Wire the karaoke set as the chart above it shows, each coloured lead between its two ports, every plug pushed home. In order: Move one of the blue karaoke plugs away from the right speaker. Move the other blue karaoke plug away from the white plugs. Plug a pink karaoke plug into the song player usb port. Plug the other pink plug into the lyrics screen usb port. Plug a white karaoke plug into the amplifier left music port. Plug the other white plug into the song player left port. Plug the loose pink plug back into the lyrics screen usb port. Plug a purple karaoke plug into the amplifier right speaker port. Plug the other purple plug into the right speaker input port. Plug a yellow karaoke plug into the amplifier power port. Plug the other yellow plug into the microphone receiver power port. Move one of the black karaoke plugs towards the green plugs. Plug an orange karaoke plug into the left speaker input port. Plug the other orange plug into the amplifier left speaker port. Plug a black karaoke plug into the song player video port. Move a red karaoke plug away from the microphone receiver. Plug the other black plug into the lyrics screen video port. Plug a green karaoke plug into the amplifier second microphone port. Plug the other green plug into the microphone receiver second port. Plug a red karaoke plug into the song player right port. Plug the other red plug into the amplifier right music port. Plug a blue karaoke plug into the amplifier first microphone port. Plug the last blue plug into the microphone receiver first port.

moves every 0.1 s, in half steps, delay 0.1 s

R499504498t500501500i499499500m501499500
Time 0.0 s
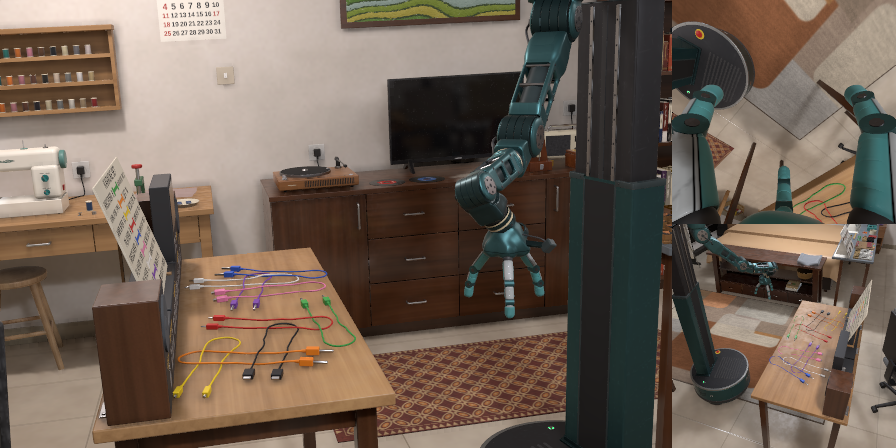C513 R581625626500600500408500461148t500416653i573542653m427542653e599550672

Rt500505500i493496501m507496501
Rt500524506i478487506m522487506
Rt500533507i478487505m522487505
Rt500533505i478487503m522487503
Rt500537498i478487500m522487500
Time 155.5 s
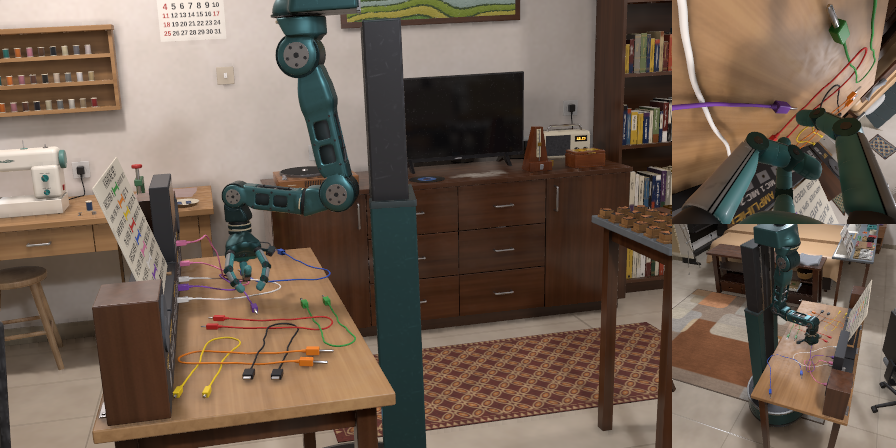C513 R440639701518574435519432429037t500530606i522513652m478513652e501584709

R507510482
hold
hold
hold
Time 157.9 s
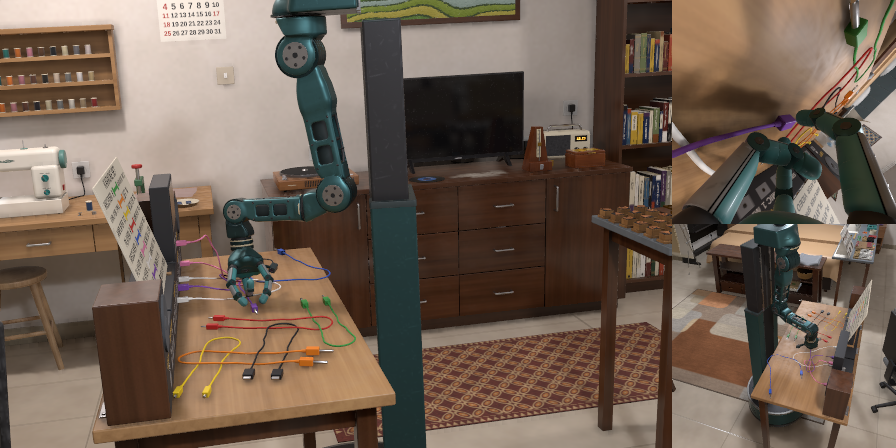C513 R441647698520566427517424437037t500530606i522513652m478513652e500584709

R501514494
R500508493
hold
hold
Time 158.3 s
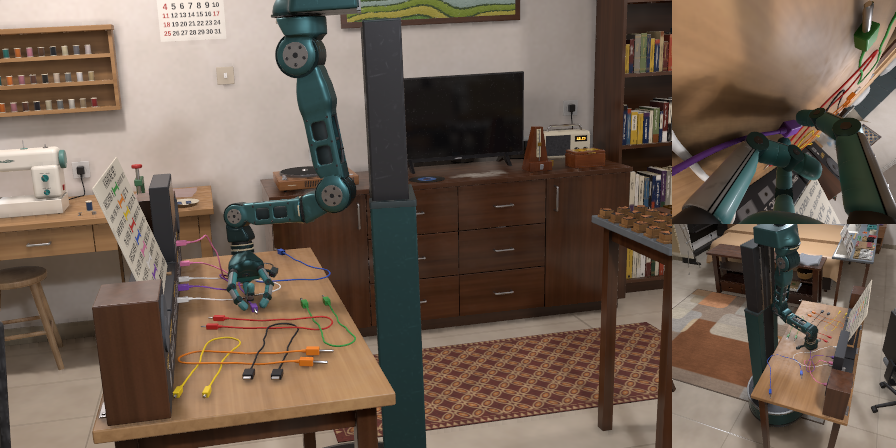C513 R441649698520566427517425437037t500530606i522513652m478513652e499584709

hold
hold
Ri491495500m510494500
Ri482490492m517490493
Ri481489490m519489490
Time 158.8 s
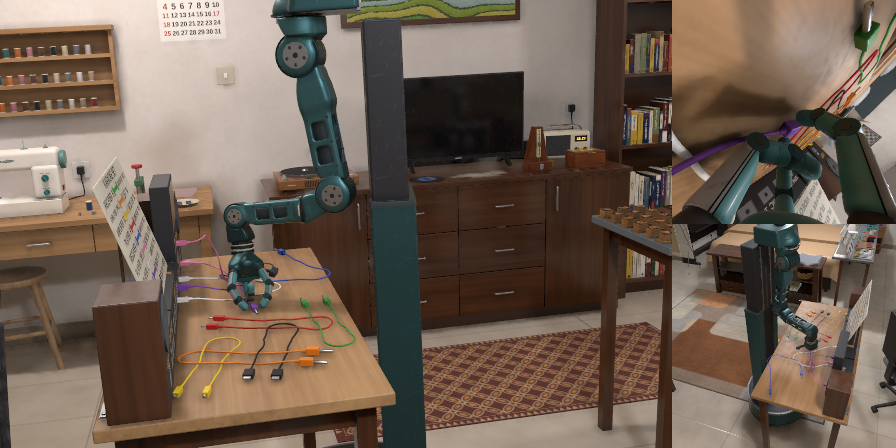C513 R441649698520566427517425436035t500530606i521512653m480512652e499584709

Ri482489488m518489488
Ri482490488m518490488
Rm518490488
hold
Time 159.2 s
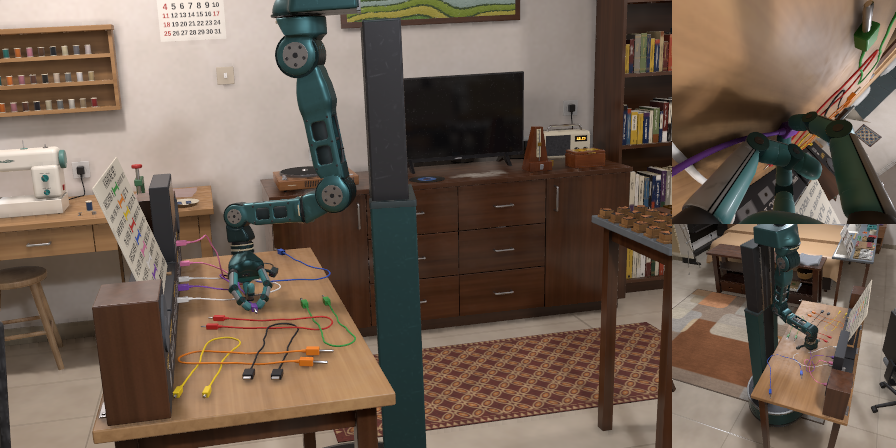C513 R441649698520566427517425436023t500530606i513508650m487507649e499584709

hold
hold
Rt500500499
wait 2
R501478494
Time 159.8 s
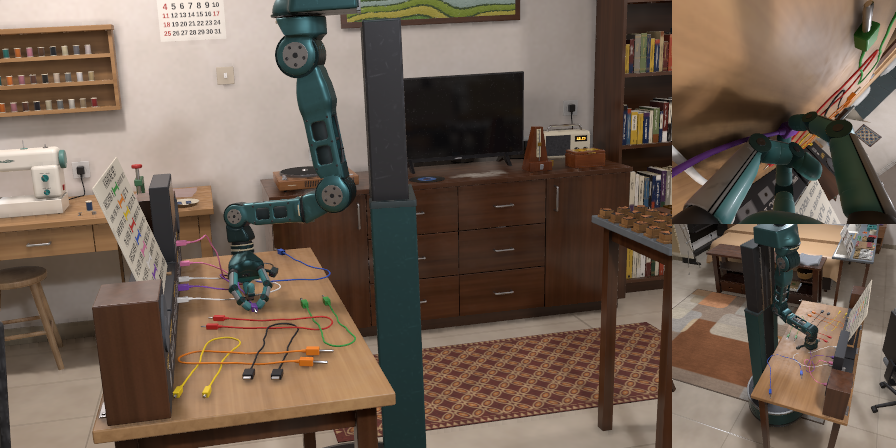C513 R441649698520566427517425436023t500530606i513508650m487507649e499584709

R500456500500504500500
R495450526500516500500
R491458556500528500500
R489468583500538500500
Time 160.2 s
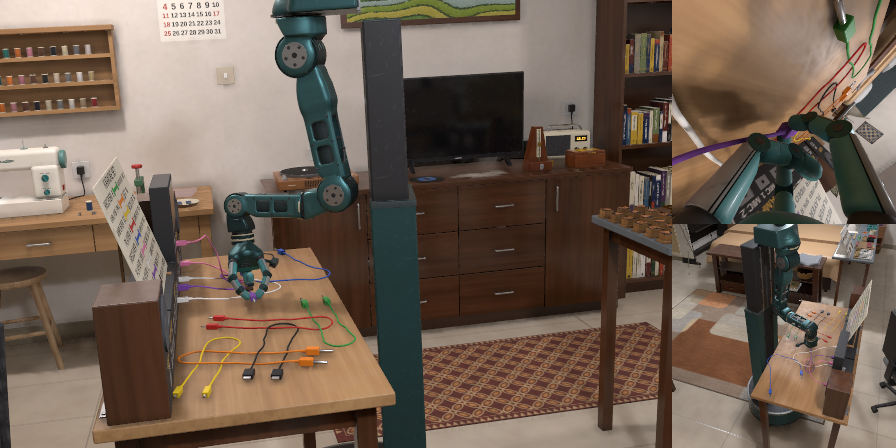C513 R440641701516566427514425436023t500530605i513508650m488507649e500584708

R487476597500544500500
R486482607502548499500
R486486612502550499500
R487490614500552500500
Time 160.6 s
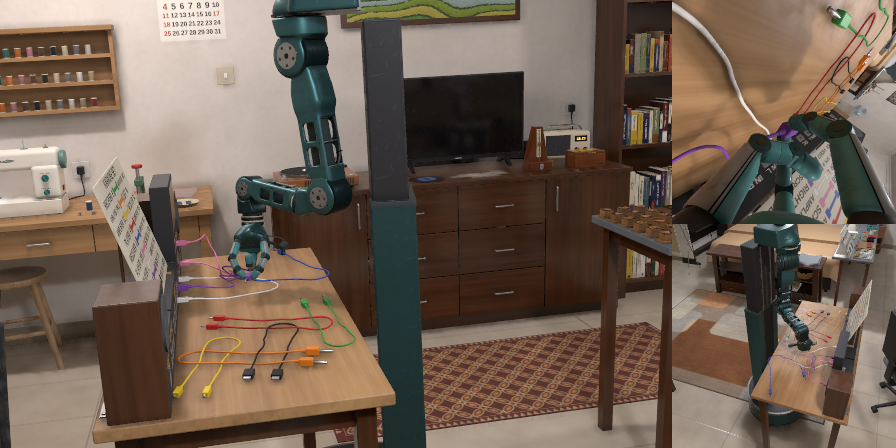C513 R437635721493566425494425434023t500530606i513508650m488507649e494585704

R488494615500552500500
R488498615502552499500
R485500615502552499500
R480502614502552499500
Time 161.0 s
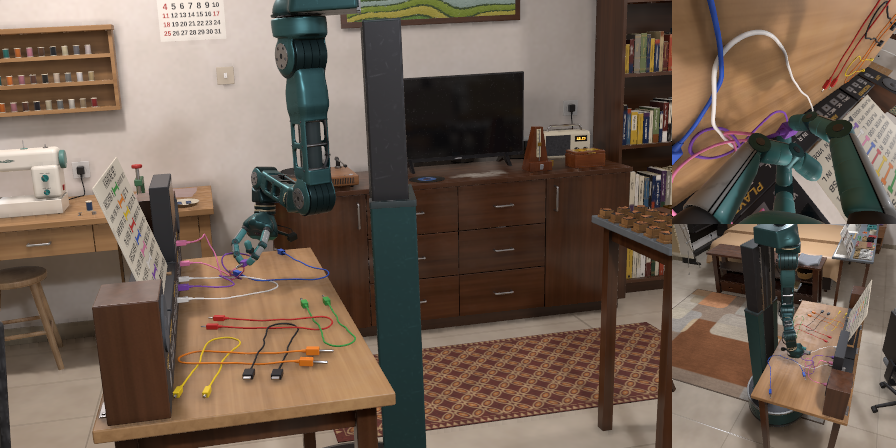C513 R433633746466565433470424442023t500530605i513508650m488507649e485586711

R472504610502552499500
R461506606502550499500
R452506600502550499500
R439506592503548500500
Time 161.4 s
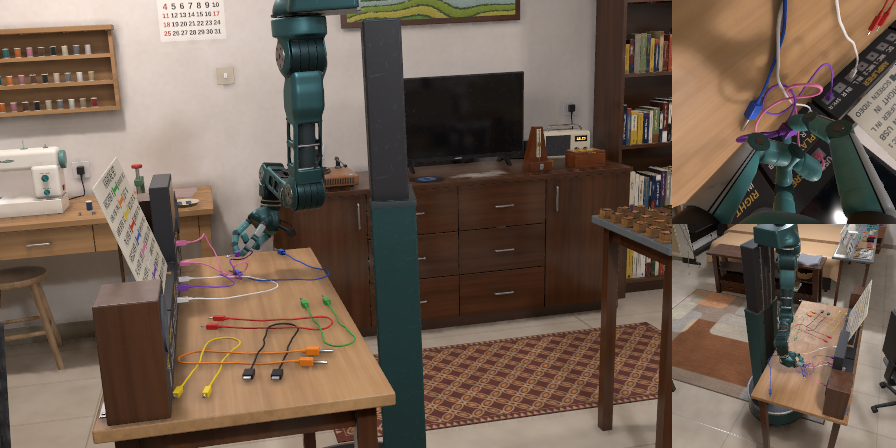C513 R426633770444566450450425457023t500530605i513508650m488507649e479585724

R428508585503546500500
R422508577502544499500
R417508573503542500500
R419510562504534502500
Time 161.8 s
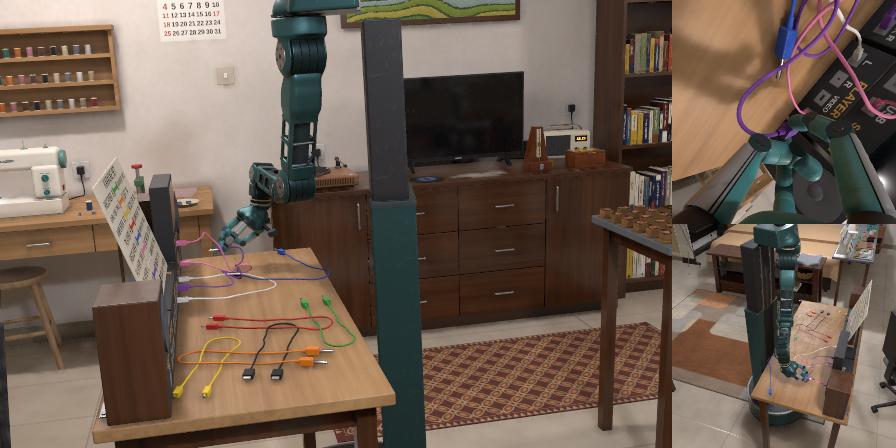C513 R413635788432566469440425473023t500530605i513508650m488507649e472582736

R424512546505526504500
R440510527506516505500
R457504512508506504500
R475492506
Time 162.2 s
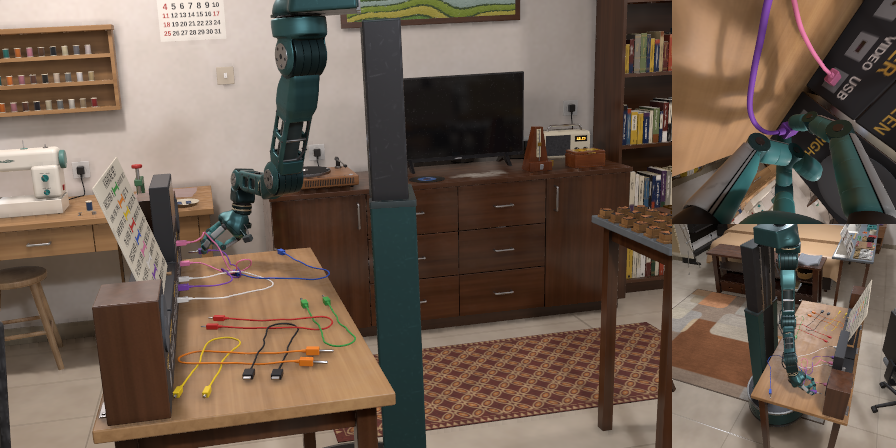C513 R395640800426566485435425488023t500530605i513508650m488507649e464577744

hold
hold
hold
hold
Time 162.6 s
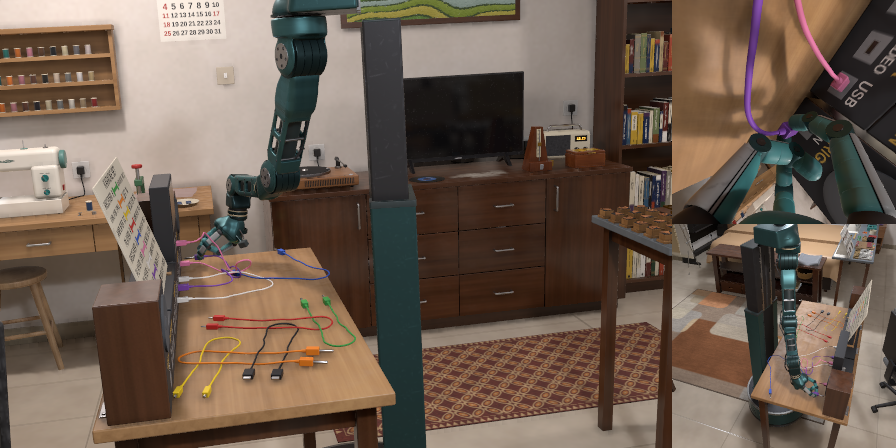C513 R393643799427567485434425489023t500530606i513508650m488507649e463577745

hold
hold
R489466518
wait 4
R489464518512500509500
hold
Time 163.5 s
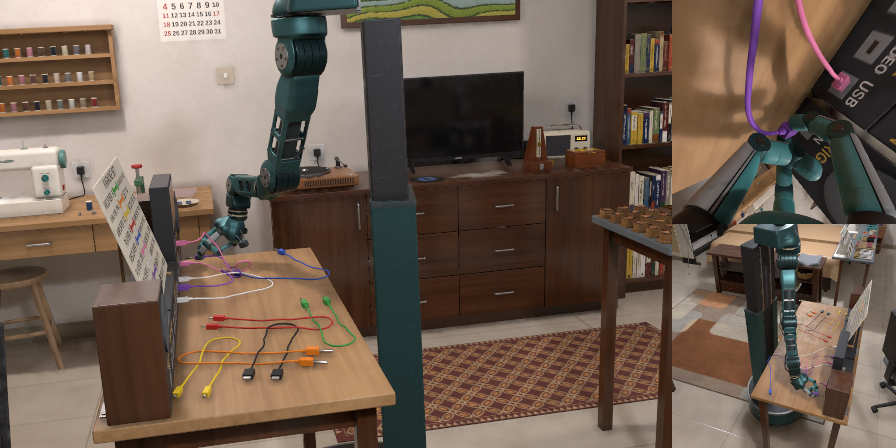C513 R393643799427567485434426489023t500530606i513508650m488507649e463576745

hold
hold
hold
hold
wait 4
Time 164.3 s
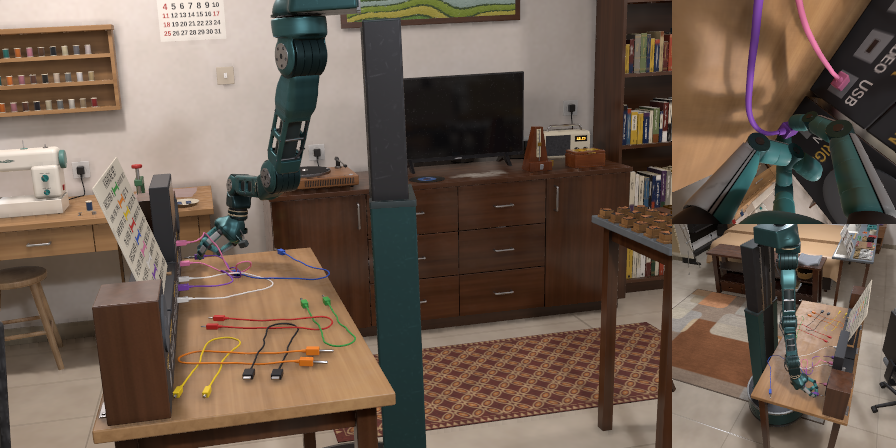C513 R393643799427566485435425488023t500530605i513508650m488507649e463577745

hold
hold
hold
hold
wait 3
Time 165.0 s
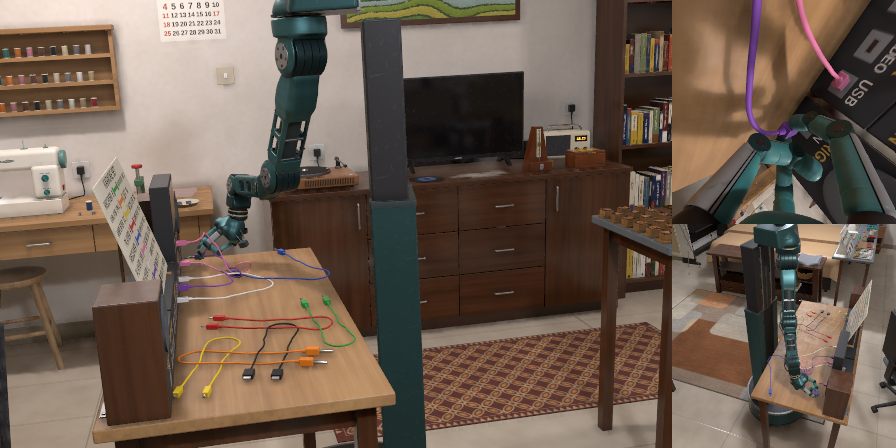C513 R393643799427566485435425488023t500530605i513508650m488507649e463577745

hold
hold
hold
hold
R489464518
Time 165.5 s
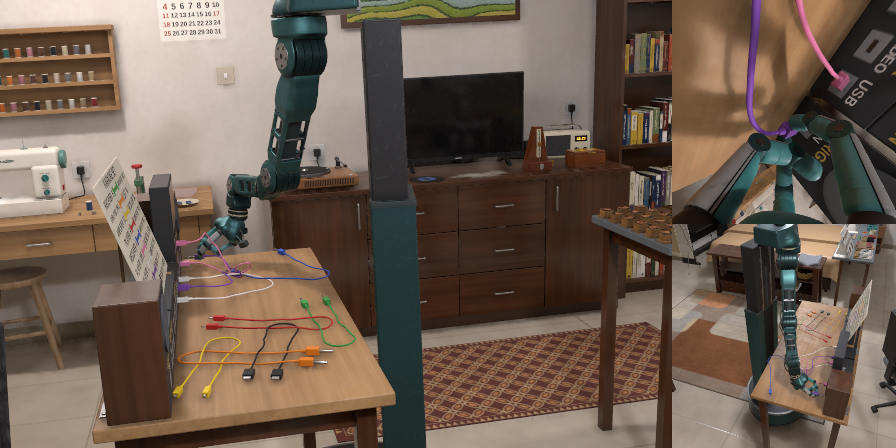C513 R393643799427566485435425488023t500530606i513508650m488507649e463577745

hold
hold
R484462519513500508500
R477458522514498509500
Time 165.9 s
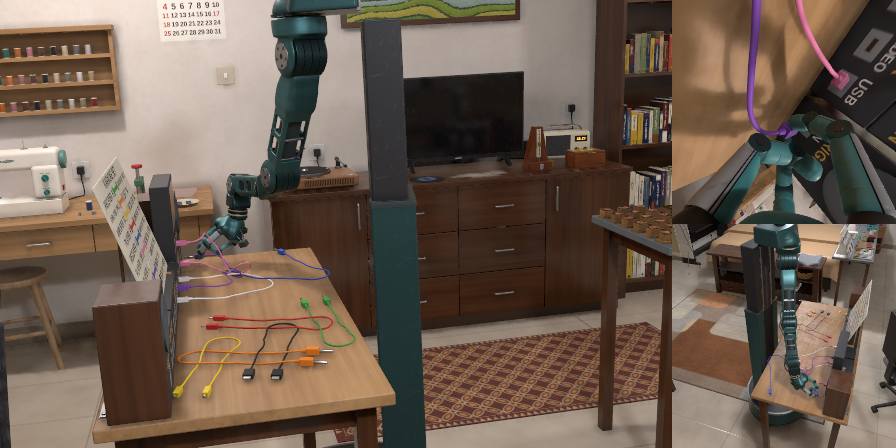C513 R393643799427566485435425488023t500530605i513508650m488507649e463576745

R473458520513498511500
R471460519513498511500
R469460518
R466458518
